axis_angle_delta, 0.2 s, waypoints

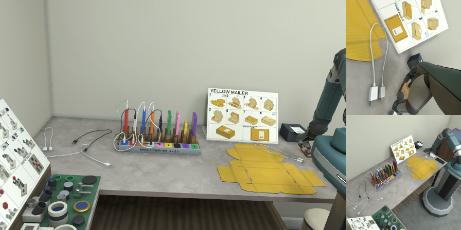R -140 -557 42, -34 -7 -94, 7 -100 5, 18, tips 17 24 106, 17 70 108, 6 44 75. Base. Camera 695 742 707, -9 -93 -37, -99 6 10

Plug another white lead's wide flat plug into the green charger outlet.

position: 2.0 2.2 -1.5; rotation: -0.14 -0.42 0.89 1.1; gripper: 1.9; thumb: 0.0 0.0 0.1; index: 0.0 0.0 0.0; middle: 0.0 0.0 0.0
base: 0.0 0.0 0.0
